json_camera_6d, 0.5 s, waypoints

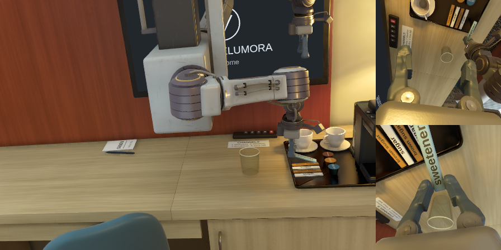R 341 85 1265, 11 89 45, -26 46 -85, 16. L 388 -247 1295, 11 92 38, -12 39 -91, 72. Base. Camera 708, -11 -92 -38
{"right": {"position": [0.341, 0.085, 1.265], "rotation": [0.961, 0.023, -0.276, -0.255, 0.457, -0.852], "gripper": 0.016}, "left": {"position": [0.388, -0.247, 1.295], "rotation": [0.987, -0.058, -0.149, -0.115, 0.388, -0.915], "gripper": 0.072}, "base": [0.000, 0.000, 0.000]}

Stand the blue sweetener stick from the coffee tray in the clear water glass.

{"right": {"position": [0.231, 0.007, 1.297], "rotation": [0.779, 0.600, -0.183, -0.504, 0.424, -0.753], "gripper": 0.013}, "left": {"position": [0.388, -0.247, 1.296], "rotation": [0.987, -0.058, -0.149, -0.115, 0.388, -0.914], "gripper": 0.072}, "base": [0.000, 0.000, 0.000]}
